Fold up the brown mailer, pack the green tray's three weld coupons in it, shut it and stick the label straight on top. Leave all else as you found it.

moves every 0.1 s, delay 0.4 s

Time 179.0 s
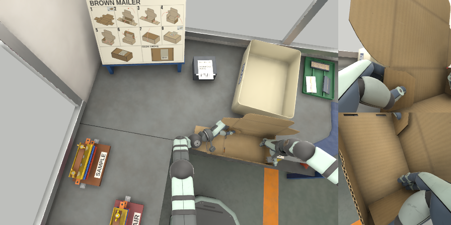C571 R610738282507588454490547588081t505481599i518600598m504601598r492601596e644651235 L575741311593535487472544414000t517464601i519448606m504455605r490460602e508692259

R497513500500513501500t508515507i500496501m500500499r497493504
R495512500501516500500t509517508i500496501m499500498r497493504
R495512500501518499500t510515508i500498501m499501499
R495512500501519499500t511514508m500501500
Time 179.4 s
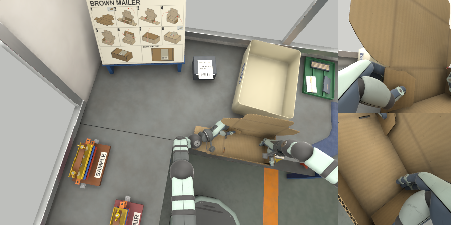C571 R608739283498589454504546589081t503476596i518593602m504597602r493598598e643652236 L575741311593535488472544414000t516464601i519448606m504454605r490460601e508692259

R496512500501519499500t512513508i500501500e499512503
R496511500502519499500
R498510501502518499500t511515509r496496502
R499509500501516499500t510515509i500501500
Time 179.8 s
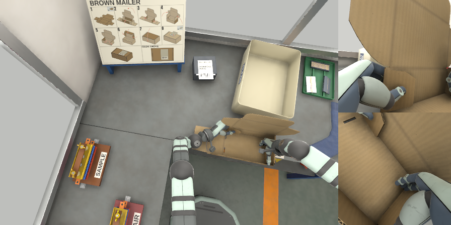C571 R605739284488588455523547585081t501476595i517591603m504597601r493596600e640653237 L575741311593535488472544414000t516464601i519448606m504455605r490460601e508692259

R500509499501511499500m499501499
Rt507510505i500499500m499499500r495497501
Rt509513507 Lm500509495r500501500
hold
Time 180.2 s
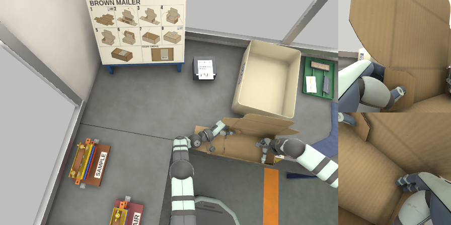C571 R603740286478588459541547578081t505477597i518592603m504597601r494592601e639656239 L575741311593535487472544414000t516464601i519448606m504455605r490460601e508692259

R502507496500503498500
R500498498497500498500 Lm502510494r499500500
R497489499494497497500
R497489495494495497500e485487501 Lm500509495r500499500
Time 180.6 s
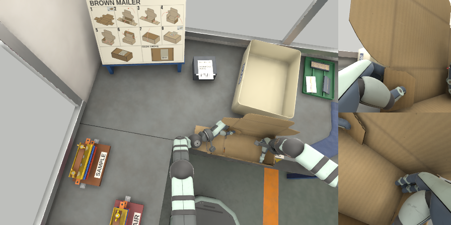C571 R603740286477589460543546578081t503477596i517590603m503597601r494590602e638656239 L575741311593535487472544414000t516464601i519448606m503455605r490460602e508692259

R497494486496494499500t502499499i500503499m500498502r498507497e496487498 Lm498506498r501500500
R498500481499494500500r498508496e508494496
R499503482500495501500r498508496 Lt490478487m500508496r501503499
R499503488500497501500t500498499
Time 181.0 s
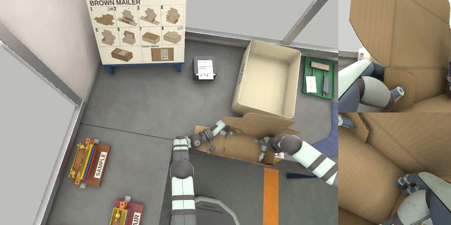C571 R602736284483586452539551577081t512489603i518591603m503597601r490589602e634652239 L576741311593535487472543414000t517464601i519448607m504455605r490460602e508692259

Lm500509495r500501499
Rr498499501 Li497528486m501510494r499499500
Rr498498501
R500502499 L497507498500500501500i497528486r500501500
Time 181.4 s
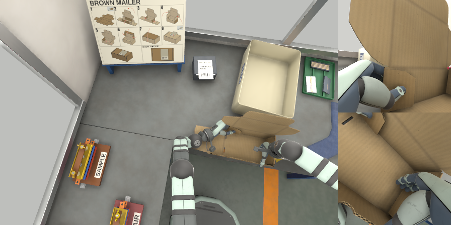C571 R601737278485586451533551579081t513486601i518593602m503595603r490598597e637650238 L576741311593535488472543414000t517464601i519448607m503455605r490461601e508692259

R500507498504501500500r498497502 L497507498501500501500m501509495r501502499
R499512498508503500500r498497502 L497507497502500501500
R499509500506507501500 L498507496503500501500m502510495r500499500
R498504502503511501500r498498501 L499507496503500500500m502510494r500501500
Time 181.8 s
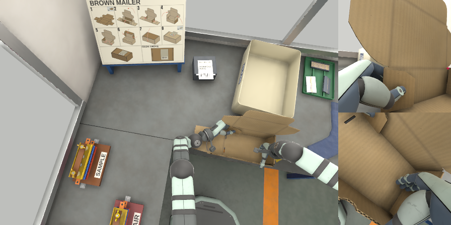C571 R601737278485586451533551579081t513485601i518593602m503595603r490598598e638650238 L576741311593535488472544414000t517463601i518448607m503455605r490460601e508692259

R498501505501513501500 Lm501509495
R498501506500512501500 Lm500508496r500503499
R499501506500511500500t503501501 Lm501509495r500499500
R500502506500510500500
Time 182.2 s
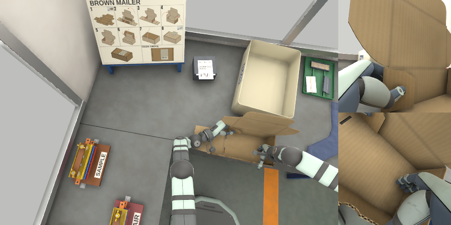C571 R601740279481589459540545580081t511484600i518593602m503595603r490595600e640652237 L576741311593534489473548416000t517463601i518447607m504455605r490460601e508694258

R501502505500508500500t505502501
R503501503500505499500t506503502r499502499 Lr500503498
Rt506504502
Rt507504502 Lm502510494r500501500
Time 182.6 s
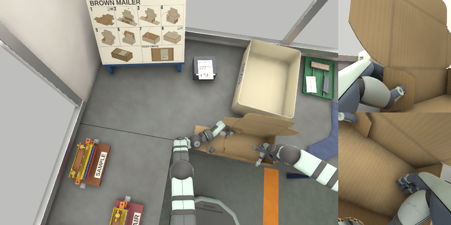C571 R600740281473589463551545573081t509483600i518593602m503595603r489593601e638653238 L576741311593534490473548417000t517463601i518447607m502455605r490460601e508694258

Rt507505502r498503498
Rt507505502r498504498
Rt507505502 Lm500508496r500499500
R502499502502500496500t506505502r498504498
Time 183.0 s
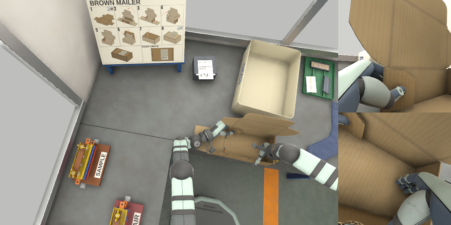C571 R600740282472589464554546571081t510483600i518593602m503595603r490592601e638653238 L576741311594534490473548417000t516463601i518447607m503455605r490461601e508694258

R502497502504500494500 Lr500501499
R503499501503502496500 Lr501503499
R504501500500505499500
R504502499498507501500 Lm501509495r500501500
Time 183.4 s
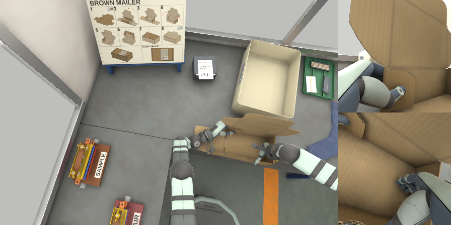C571 R600740282475590465554543572081t513485601i518593602m503595603r490594600e637653238 L576741311594534490473548417000t517463601i518447607m503455605r490460601e508694258

R505504498497508501500r496502499
R506505497496508501500e499502501
R507506496496507502500r495501500 Lr500499500
L499507498500500502500
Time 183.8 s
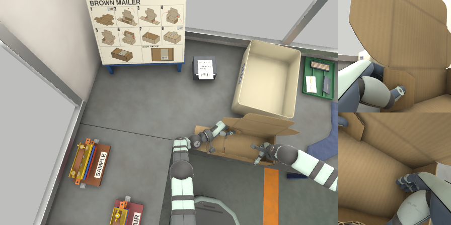C571 R600739282474591466557542571081t513485601i518593602m503595603r492596599e637652238 L576741311594534490473548417000t517463601i518447607m503455605r490461601e508694258

R507505497498505501500
Rt506504502r493500500 Lm500508496r500503499
Rr492500501
Lm500509495r500501500
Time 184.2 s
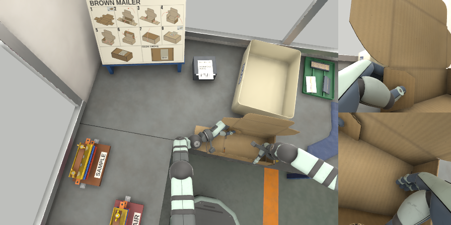C571 R600740281471589465559546567081t513485601i518593602m504595603r494596599e637652239 L575741311594534490473548417000t517463601i518447607m504455605r490460601e508694258

Rr491500501 Lr500497501
R507504498499503500500r491499500
R508503497500497500500r490499500 Lr500500499
R509501497500490501500t505507503r490500499 Lm501509495r501504498
R511501496500486501500t503507502r490501499
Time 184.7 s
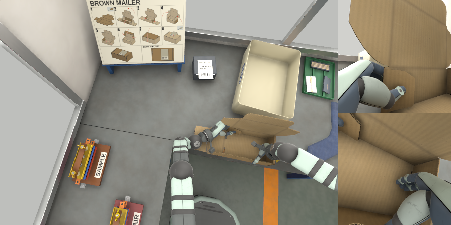C571 R600740281470588464559547566081t513483600i518593602m504595603r493595600e637653239 L576741311593534490473548417000t517463601i518447607m503455605r490460602e508694258

R512500495500485501500t500506502r492502499
R512500495500484501500t498504501r494502499 Lm502510495r499500500
R512499495500484501500t496498500r494502499
R512499495500484502500t496496498r497502499 Lm501509495
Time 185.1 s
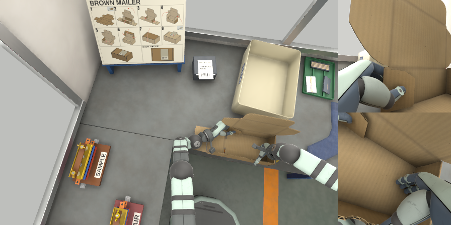C571 R601740280475588460547547575081t518487602i518593602m503595603r487593600e639652237 L576741311593534490473548417000t517463601i518447607m503455604r490461601e509694258

R513499495500484502500t497496498r498502499 Lm499506497r501500500
R512499496499484502500 L497506497
R511499497498483501500t499498499r497502499
R511499497498482500500r498502499 Lm500508496r500502499
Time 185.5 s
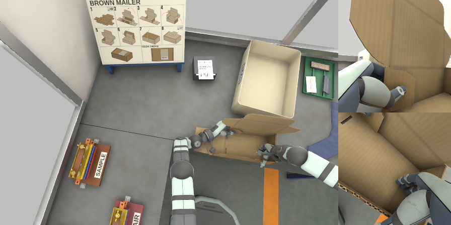C571 R605740278485588455525547585081t515488602i518593602m503595603r485594600e644650235 L576741311593534490473548417000t517464601i519448607m506455605r489461601e509694258

R510499498499483500500
R510499499499483500500r499501499
R509499499499482500500 Lr500499501
R508499499499481500500r500500499
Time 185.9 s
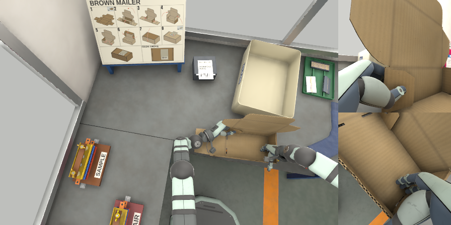C571 R610739277498587451498549587081t513485601i518593602m503595603r485596599e647648233 L576741311593534490473548417000t517463601i518447607m504455605r490462600e509694258

R508499500499482500500r501500500
R508499500500482500500
R507499501500483500500r501500501
R504500500500489500500r502499501
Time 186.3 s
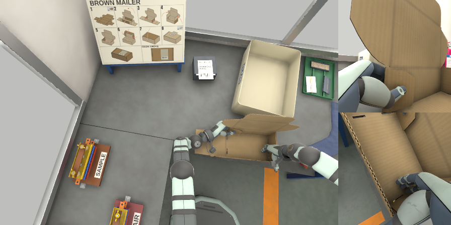C571 R614739276512586451475550583081t513485601i518593602m503595603r486595599e647647232 L576741311593534490473548417000t517464601i518447607m504455605r490461601e508694258

hold
hold
hold
R502499505500496500500
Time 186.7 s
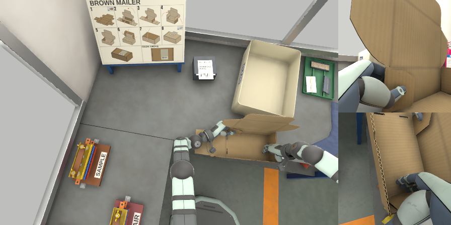C571 R616739277521587454459550576081t513485601i518593602m503595603r488596599e647646232 L576741311593534490473548417000t517464601i518447607m504455605r490461601e508694258

R504499512500492500500r500499501
R504500514500492500500
R504500513500493500500t500501501i500498501m500498501r500497501
R504500509500495500500t500504503i500495503m500495503r499498500
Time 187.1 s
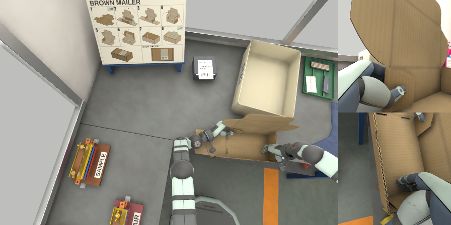C571 R617739277522587455457550575081t513485601i518593602m503595603r490595600e647646232 L576741311593534490473548417000t517464601i518447607m504455605r490461601e508694258

R503499506m500495502r499499500
R502499503500499500500t500506502i500495502m500494501
R502500501t500506502i500496501m500494500r499501500
Rt500503501m500495500
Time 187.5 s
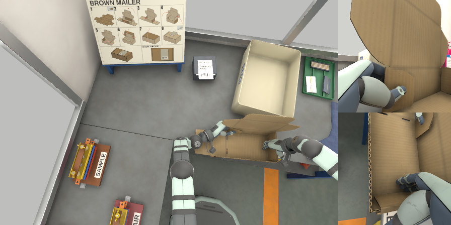C571 R619739283527587458449550570081t513486602i518591603m503593604r491593600e644647234 L576741311593534490473548417000t517464601i518447607m504455605r490461601e508694258

Ri500496500m500494500r499500500
Rt500501500i500494500m500494500
Rt500501500i500494500m500494500
Rt500504500i500494500m500494500
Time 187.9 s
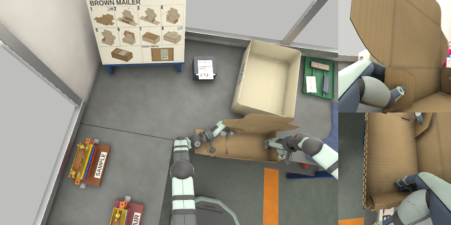C571 R620739284527587458448550569081t513492604i517586605m503585605r490594600e643647235 L576741311593534490473548417000t517464601i518447607m504455605r490461601e508694258

Rt500506500i500494500m500500501
Rt500506500i500494500m500501500
Rt500506500i500494500m500501500
Rt500506500i500494500
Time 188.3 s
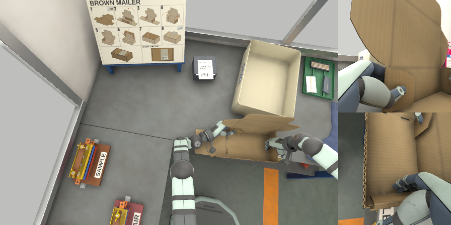C571 R620739284527587458448550569071t513495604i517577605m503580605r490594600e643647235 L576741311593534490473548417000t517464601i518447607m504455605r490461601e508694258

Rt500506500i500494500
Rt500506500i500495500
Rt500506500i500495500
Rt500505500i500495500
Rt500505500i500495500
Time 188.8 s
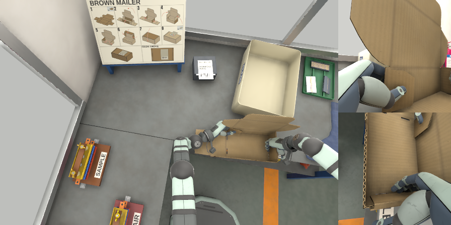C571 R620739284527587458448550569060t513503604i517570605m504581605r490594600e643647235 L576741311593534490473548417000t517464601i518447607m504455605r490461601e508694258

Rt500504500i500495500
Rt500504500i500501500
Ri500501500
Rt500503500
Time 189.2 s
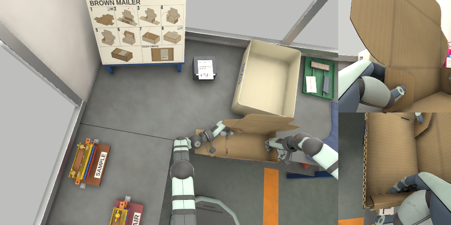C571 R620739284527587458448550569047t513512604i517562605m504581605r490594600e643647235 L576741311593534490473548417000t517464601i518447607m504455605r490461601e508694258

hold
Rt500502500
Rt499502500
hold
Rt500502500
Rt500502500
hold
Rt500502500
hold
hold
Rt500502500
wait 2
Rt500502500
